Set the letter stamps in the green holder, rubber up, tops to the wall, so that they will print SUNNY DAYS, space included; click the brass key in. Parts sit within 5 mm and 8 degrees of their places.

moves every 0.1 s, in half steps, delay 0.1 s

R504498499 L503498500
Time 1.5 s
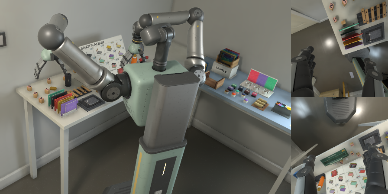C532 R512694650500600500410500457126t500425645i523574647m500574647r477574647e588610653 L403696595500600500590501544126t500576645i523426647m500426647r477426647e426613524

R504496499 L504494499
R502488499e497490500 L503486497e500490503
R502478499e497478503 L502476499e497478503
R503468497e497468503 L502466499e498466504
R504460499e498462501 L504460499e500460503
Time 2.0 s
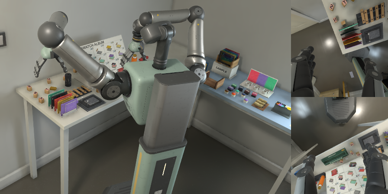C532 R512690650500600500410500457126t500425645i523574647m500574647r477574647e588606653 L403692595500600500590500544126t500576645i523426647m500426647r477426647e426609524

R503452500e499458498 L504450499e503456503
R503448500e497456497 L504446499e504454505
R503450497e499456498 L502450499e503456503
R503456497e497458500 L502456499e501458504
R502462499e497462503 L503462497e498462504
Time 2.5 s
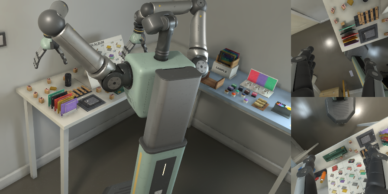C532 R512677650500600500410500457126t500425645i523574647m500574647r477574647e588594653 L403679595500600500590500544126t500576645i523426647m500426647r477426647e427597524

R503460500e498460501 L504460499e498460504
R504458499e498460501 L504456499e498458504
R504456499e498458501 L504454499e501456504
R503460497e498460501 L503458497e498460504
R503458497e497460500 L502458499e498460504
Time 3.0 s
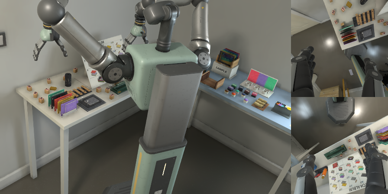C532 R512666650500600500410500457126t500425645i523574647m500574647r477574647e588583653 L403668594500600500590501544126t500576645i523426647m500426647r477426647e427585524

R504460499e498462501 L503460500e498460504
R503460500e498460501 L504460499e498460504
R503460500e497460503 L504458499e498460504
R503456497e497458500 L503454497e500458503
R503456497e497460500 L503456497e501458504
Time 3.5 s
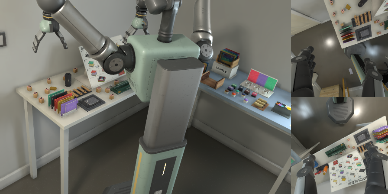C532 R512653650500600500410500457126t500425645i523574647m500574647r477574647e588571653 L403655595500600500590500544126t500576645i523426647m500426647r477426647e426574524

R503458497e497460500 L503456497e501458504
R504462499e497462503 L503460500e498460504
R504460499e498462501 L503460500e498460504
R503462500e498462501 L504462499e498460504
R502468499e497464505 L503468497e494464502
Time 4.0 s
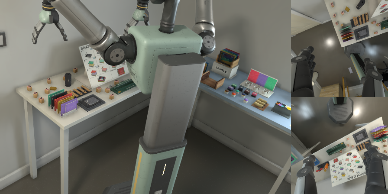C532 R512643650500600500410500457126t500425645i523574647m500574647r477574647e589560653 L403646595500600500590500544126t500576645i523426647m500426647r477426647e427563524

R503480497e497474505 L503478497e493474504
R504490499
hold
L503496500
hold
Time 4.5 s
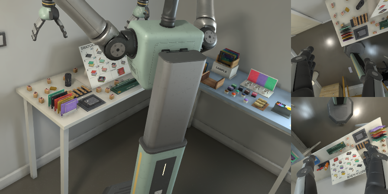C532 R512641650500600500410500457126t500425645i523574647m500574647r477574647e588557653 L403643595500600500590500544126t500576645i523426647m500426647r477426647e426560524

R503498497
R503498497
B505497498
B515491494
B527484488
B536478484
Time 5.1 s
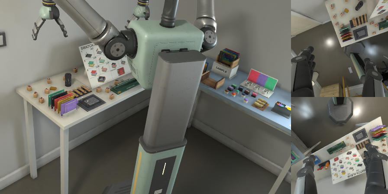C532 R514640655500600501409500459126t500425645i523574647m500574647r477574647e591557660 L404643602500600501591500542126t500576645i523426647m500426647r477426647e426560534

B543473481
B548470479
B547472480
B542474482
B534479485
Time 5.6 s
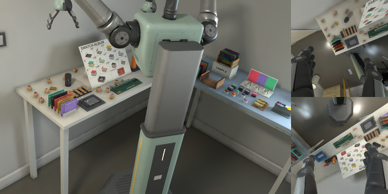C532 R526642690500600499406500466126t500425645i523574647m500574647r477574647e602557685 L413643645499600499594501535126t500576645i523426647m500426647r477426647e428560571

B526484488
B515491493
L501498492
hold
hold
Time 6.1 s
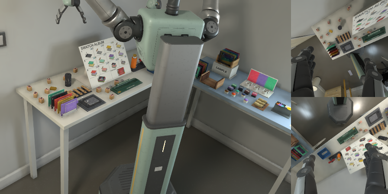C532 R530641698500600499405500468126t500425645i523574647m500574647r477574647e607557692 L416643655499600499594501533126t500576645i523426647m500426647r477426647e430560581

hold
hold
hold
hold
hold
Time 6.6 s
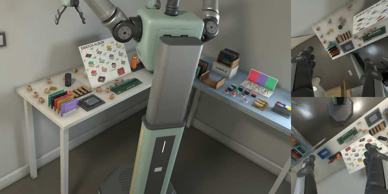C532 R530641698500600499405500468126t500425645i523574647m500574647r477574647e606557692 L416643655500600499594501533126t500576645i523426647m500426647r477426647e430560582

hold
hold
hold
L497500500502494499500
R504500502 L487500497503486497500
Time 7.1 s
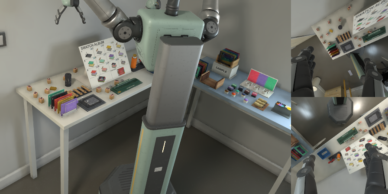C532 R530641697500600500405500468126t500425645i523574647m500574647r477574647e606557692 L415643654500600500594500533126t500576645i523426647m500426647r477426647e429560582

L475502492506476495500
L464504485510468490500e485522476
L455508480513458487500e483530470
L447516477513450484500e476540465
L440526474512442480500e472550466
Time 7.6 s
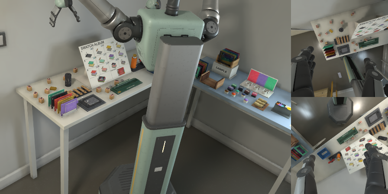C532 R530641697500600500405500468126t500425645i523574647m500574647r477574647e606557692 L406645652508599509579488560126t500576645i523426647m500426647r477426647e425568573

L434538474512436477500e469558466
L433552470510430474500e468568464
L438566469506430469500e467576470
L445580471503430466500
L450596474499428462500
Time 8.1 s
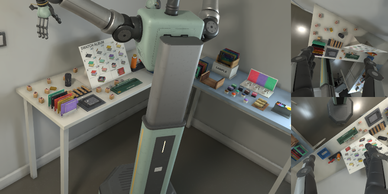C532 R530641697500600500405500468126t500425645i523574647m500574647r477574647e606557692 L388660645522594527523468592126t500576645i523426647m500426647r477426647e416588564

L461606481495430460500e469592497
L471616487491434461500e471596506
L483620496487438462500e474594519
L495620504484444462500e476592530
L506614511481450464500e477580538
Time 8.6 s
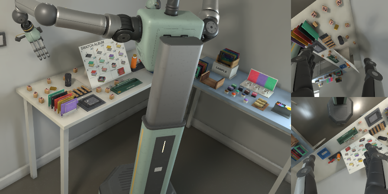C532 R530641697500600500405500468126t500425645i523574647m500574647r477574647e606557692 L380694644537584539449484584126t500576645i523426647m500426647r477426647e409613567

L514610517478454467500
L515598518476460474500
L518588522477464478500e490558550
L516574523478470482500e492542553
L513560523479476487500e492534556
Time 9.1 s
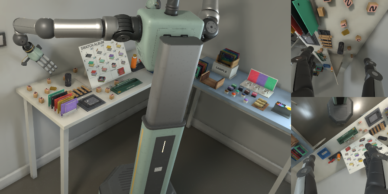C532 R530641698500600500405500468126t500425645i523574647m500574647r477574647e606557692 L383719649544582536423514562126t500576645i523426647m500426647r477426647e406629580

L512546521481480490500e497530549
L511538517482482491500e499524545
L507528512486486496500
L506518511490490498500
L505510503493494498500
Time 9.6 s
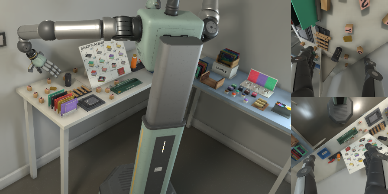C532 R530641697500600500405500468126t500425645i523574647m500574647r477574647e606557692 L385731655545584530415530544126t500576645i523426647m500426647r477426647e405635590

L506502501
hold
hold
L503498497
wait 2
L506496498
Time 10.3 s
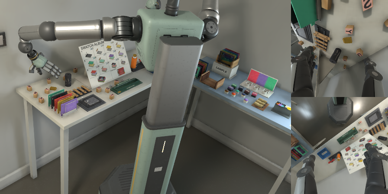C532 R530641697500600500405500468126t500425645i523574647m500574647r477574647e606557692 L385732655545584529415531543126t500576645i523426647m500426647r477426647e405635591

hold
hold
hold
Li500497499r500497499
Li500489495r500489495
Li500480489r500482491
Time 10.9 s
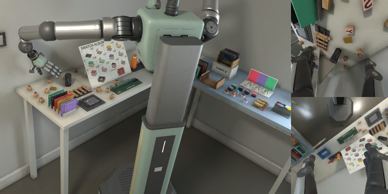C532 R530641697500600500405500468126t500425645i523574647m500574647r477574647e606557692 L385731655545584529415531543126t500576645i523423645m500426647r477423645e405635590

Li500481489r500481489
Li500484489r500485490
Li500488491r500489492
Lr500492493
hold
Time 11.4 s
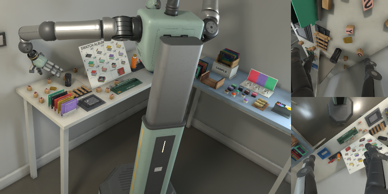C532 R530641697500600500405500468126t500425645i523574647m500574647r477574647e606557692 L385731655545584529415531543126t500576645i523398630m500426647r477400632e405635590

Lt500499500m500501500
R515498503500496500500 L501494494501504504500t500496500m500504500
R530498509500492500500 L497488490502508509500t500492500m500508500
R550512513500486500500 L493488482503514513500t500490500m500510500
R565532519500480500500 L491494479502522519500t500489500m500510500
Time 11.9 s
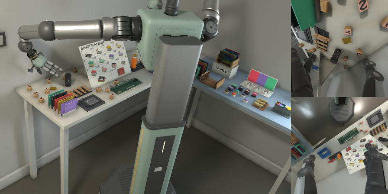C532 R537643700500600500408500460126t500425645i523574647m500574647r477574647e612558692 L384730652541587527417524550113t500567645i523397629m500436647r477398629e405633588

R574552524500474500500 L487502475502528524500t500491500m500510500
R580566527500468500500e562532516 L484508474503532526500t500492500m500511500
R583574528500466500500e563534513 L484514474500536526500t500494500m500511500
R580572525501468502500e560540513 L484514474500536526500t500494500m500511500
R576568523501470502500e556542511 L484516474499536524500t500494499m500511500
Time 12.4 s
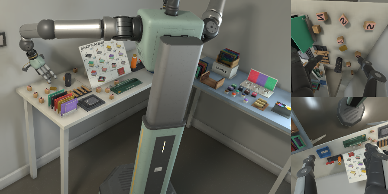C532 R556660707500600500422500437126t500425645i523574647m500574647r477574647e630567696 L379733646529594518432506573089t500557646i523397629m500450647r477398629e405631584

R572560521500474500500e550538508 L487518475498534523500t500493499m500511500
R558546520500480500500e538532505 L487518477498536523500t500492499m500512500
R543534514500486500500e527524504 L485518476495536522500t500491500m500512500
R526520507502492499500 L484518474495536522500t500491500m500512500
R511508501 L484518474494536521500t500491500m500511500
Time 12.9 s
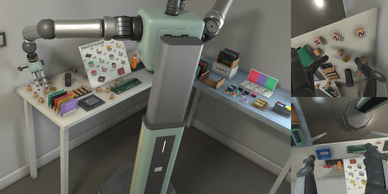C532 R570672712500600500434500425126t500425645i523574647m500574647r477574647e640575697 L374739640513599509461497592062t500547645i523397629m500467647r477398629e405630583

L483518473493534519500t500491500m500505500
L485516476493532516500t500491500m500505500
L487514477493526514500t500490500
L490512482495518509500t500489500
L497508490497510505500t500499500m500503499
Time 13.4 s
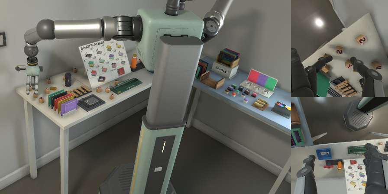C532 R570672712500600500434500425126t500425645i523574647m500574647r477574647e640575697 L369744633500600500488500599040t500533645i523397629m500475647r477398629e405631582

Lt500496499i500502502m500508498r500502502
Lt500498500i500501500m500499500r500499500
Lt500495500
Lt500495500i500499499m500496501
Lt500498499m500503499r500501501
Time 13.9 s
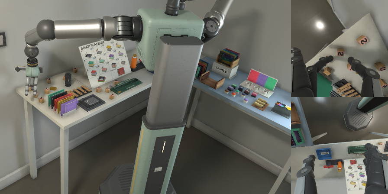C532 R570672712500600500434500425126t500425645i523574647m500574647r477574647e640575697 L369745633500600500489500599036t500529645i523401632m500475647r477397629e405631583

Lt500499500m500499500r500501500
R506498498 L501496502t500498500i500496496m500499500
Li500497497r500499499
Li500497497
Li500498498
hold
L502504499
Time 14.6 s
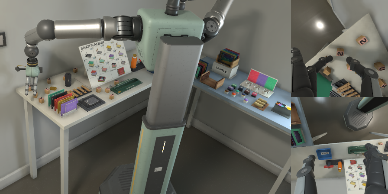C532 R571672712500600500434500425126t500425645i523574647m500574647r477574647e641575697 L368744633500600500489500599034t500527645i523400632m500475646r477397628e405631583

L504520502
L507534502500502500500
L507540502
L503534500t500498500m500502500
L504526499t500495500m500505500
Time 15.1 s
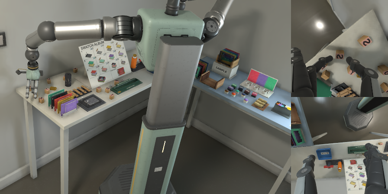C532 R571672712500600500434500425126t500425645i523574647m500574647r477574647e640575697 L369752634500600500489500599034t500527645i523401632m500475646r477397629e406635587

L502514499
L503506497t500495500m500505500
Lt500496500m500505500
Lt500496500m500505500
Lt500498500m500503499r500501501
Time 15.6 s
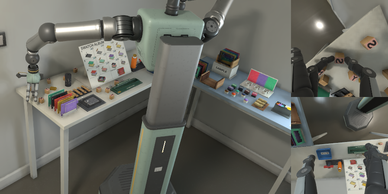C532 R571672712500600500434500425126t500425645i523574647m500574647r477574647e641575697 L369755634500600500489500599023t500521645i523401632m500480647r477397629e406636588

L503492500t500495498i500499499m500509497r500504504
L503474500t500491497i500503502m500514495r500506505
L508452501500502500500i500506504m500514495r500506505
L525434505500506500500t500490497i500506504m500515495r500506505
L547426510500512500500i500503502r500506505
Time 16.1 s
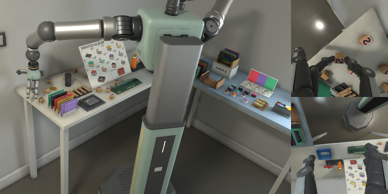C532 R571672712500600500434500425126t500425645i523574647m500574647r477574647e640575697 L372745635500600500493500600021t500520645i523411640m500482646r477404635e405632583

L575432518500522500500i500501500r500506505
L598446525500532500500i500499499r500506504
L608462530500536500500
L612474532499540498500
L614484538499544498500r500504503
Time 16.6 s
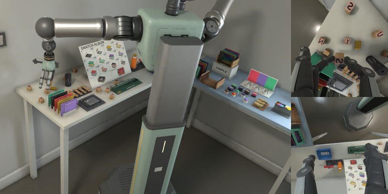C532 R571672712500600500434500425126t500425645i523574647m500574647r477574647e640575697 L397733642499600500521500598007t500516643i523416643m500490644r477411640e406626577

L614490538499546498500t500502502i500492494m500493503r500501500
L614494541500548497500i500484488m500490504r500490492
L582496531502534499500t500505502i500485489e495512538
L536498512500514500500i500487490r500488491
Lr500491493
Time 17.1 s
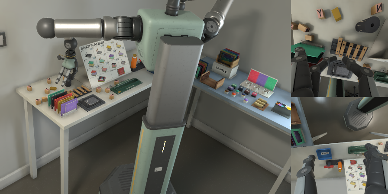C532 R571672712500600500434500425126t500425645i523574647m500574647r477574647e640576697 L420732650499600500552500585014t500517645i523405635m500485646r477406636e405629584

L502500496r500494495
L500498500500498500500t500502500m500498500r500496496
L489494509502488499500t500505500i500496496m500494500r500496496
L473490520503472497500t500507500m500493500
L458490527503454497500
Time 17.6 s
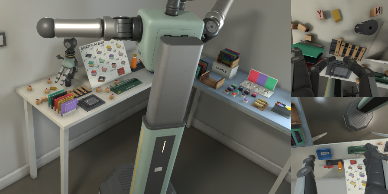C532 R571672712500600500434500425126t500425645i523574647m500574647r477574647e640576697 L417731652500600501543499590023t500521645i523402633m500480646r477398630e405629585

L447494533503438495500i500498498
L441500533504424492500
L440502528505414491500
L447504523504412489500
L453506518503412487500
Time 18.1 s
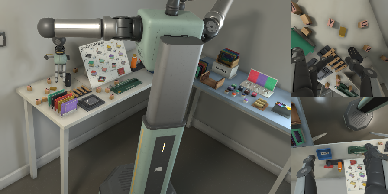C532 R571672712500600500434500425126t500425645i523574647m500574647r477574647e641576697 L400732662507599508464496593029t500525645i523404635m500477646r477397629e405631588

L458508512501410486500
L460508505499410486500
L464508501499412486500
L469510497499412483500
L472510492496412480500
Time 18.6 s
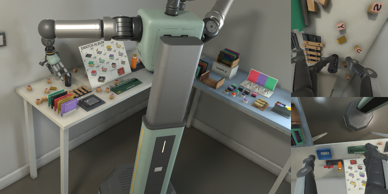C532 R571672712500600500434500425126t500425645i523574647m500574647r477574647e641576697 L389735663513598515406508534029t500525645i523404635m500477646r477397629e405633589

L474510488495412478500
L477512485493414479500
L479512481492414478500e502500496
L482510476491412476500
L486508473492416475500
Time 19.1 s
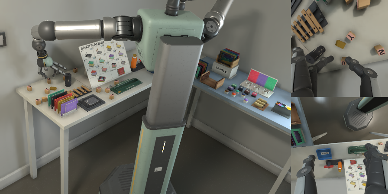C532 R571672712500600500434500425126t500425645i523574647m500574647r477574647e641575697 L384738659519596521412526461029t500525645i523404635m500477646r477397629e405634587

L488510466491416474500
L490512459487416472500
L493512454486416470500
L496510451487418469500
L498508444486418470500
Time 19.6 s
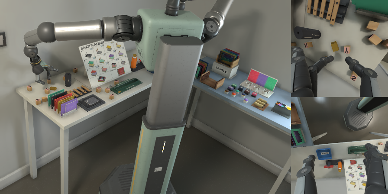C532 R571672712500600500434500425126t500425645i523574647m500574647r477574647e641576697 L381742648526593527477533409029t500525645i523404635m500477646r477397629e406633581

L502510436484418469500
L505510431484424469500
L508510428486432470500
L510508437489448478500
L510508450492462484500
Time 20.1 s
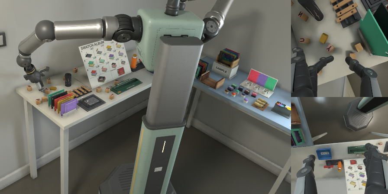C532 R571672712500600500434500425126t500425645i523574647m500574647r477574647e641576697 L381746630530589533546517413029t500525645i523404635m500477646r477397629e407627572

L508506472494478489500
L504502489
hold
hold
L509504495
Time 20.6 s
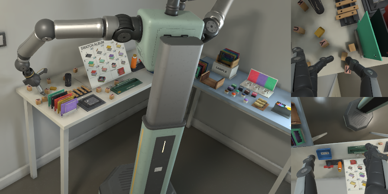C532 R571672712500600500434500425126t500425645i523574647m500574647r477574647e640576697 L382747627531589534555512417029t500525645i523404635m500477646r477397629e407626571

L517510489501500502500
L518518488
L514524491
L507530496
L504530499t500499500i500493494m500501500
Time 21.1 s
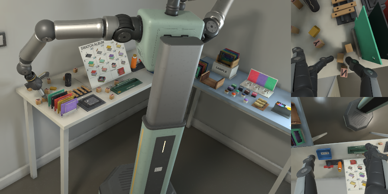C532 R571672712500600500434500425126t500425645i523574647m500574647r477574647e640576697 L385754625531589534555513418029t500525645i523404635m500477646r477397629e407628571

L503524497t500495500m500504500
L503516497t500492500m500508500
Lt500499500m500501500r500500501
Lt500496499i500499499m500506498r500502502
L503498500t500498500i500498498m500502500r500501501
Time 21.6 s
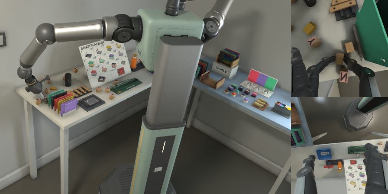C532 R571672712500600500434500425126t500425645i523574647m500574647r477574647e641576697 L385757625530589534555513417019t500520645i523400632m500483646r477398630e407632573

Lt500496500m500504500
Lt500499500m500501500
Lt500496498i500499499m500507497r500499499
L502496499500498500500t500493497i500503502m500512495r500503502
L502490499500496500500t500492497i500506505m500513495r500506505
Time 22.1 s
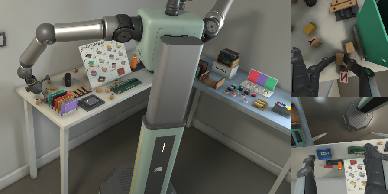C532 R571672712500600500434500425126t500425645i523574647m500574647r477574647e640576697 L385757625530589534556513418016t500518644i523404635m500484645r477403634e407632573

L498486507500486500500t500491497i500506505r500507505
L490484519500470500500i500504503r500505503
L483488527500458500500i500504502r500504502
L481496531501454502500i500503502m500512496r500506504
L486504527501458502500i500503502r500507504
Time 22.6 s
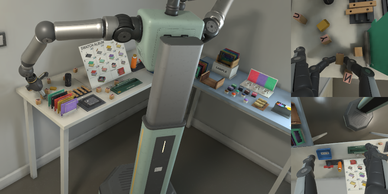C532 R571672712500600500434500425126t500425645i523574647m500574647r477574647e640576697 L381755631517589542579513440015t500518644i523410639m500484645r477412640e408628571

L488506520500466500500i500505503r500507504
L493508514500478500500i500504502
L497508505r500504502
L502506499t500496499i500499499m500506498r500501500
Lt500501500i500497499m500501500r500498499
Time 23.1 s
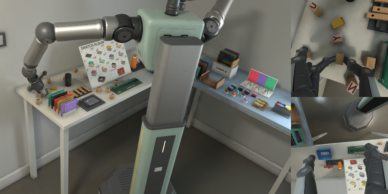C532 R571672712500600500434500425126t500425645i523574647m500574647r477574647e640576697 L379757634512589544587513452016t500518644i523414641m500484646r477419644e408630572

Lm500499500
Lt500501500
Lt500501500m500499500
Lt500501500
Lt500506500i500500499m500495500r500499499
Lt500506500i500495496m500494500r500491494
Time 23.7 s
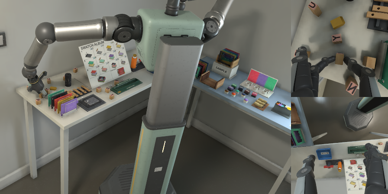C532 R571672712500600500434500425126t500425645i523574647m500574647r477574647e640576697 L379758634512589544587512452021t500521645i523412641m500481646r477416642e408630572

Li500489492r500487491
Li500488491r500487491
Li500491493r500490493
Li500495496r500493495
L503496500495498504500
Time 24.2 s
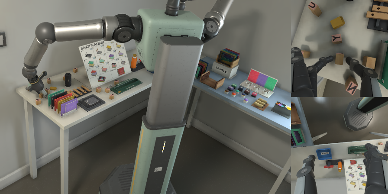C532 R571672712500600500434500425126t500425645i523574647m500574647r477574647e640576697 L379758634511589544587513452031t500525645i523400631m500476646r477398630e408630572

L504494502486498509500i500497497
L504494505477500513500r500499499
L507494505468500518500
L509496508464500522500
L509496505463500521500
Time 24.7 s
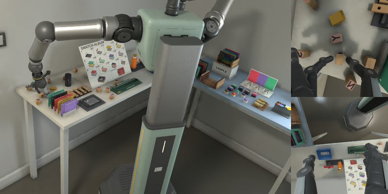C532 R571672712500600500434500425126t500425645i523574647m500574647r477574647e640576697 L380757635496598519585514448031t500526645i523398629m500476646r477399630e407630573

L508498504461498522500
L507498505461498522500e497538547
L509500505463500521500e497542562
L508500506461500522500e502552571
L509504505461500522500
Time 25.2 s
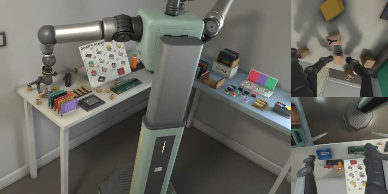C532 R571672712500600500434500425126t500425645i523574647m500574647r477574647e640576697 L380757636475596485582512444031t500526645i523398629m500476646r477399630e407640586

L511506504461498522500
L510506502462498523500
L510506502462500523500
L514508504464500519500e531538612
L514508504470498517500e529510616
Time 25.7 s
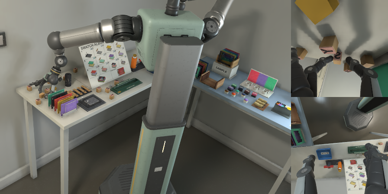C532 R571672712500600500434500425126t500425645i523574647m500574647r477574647e640576697 L382758637457579456579509440031t500526645i523398629m500476646r477399630e412654611

L503500503482498512500e522496586
L500496500492500506500
hold
hold
hold
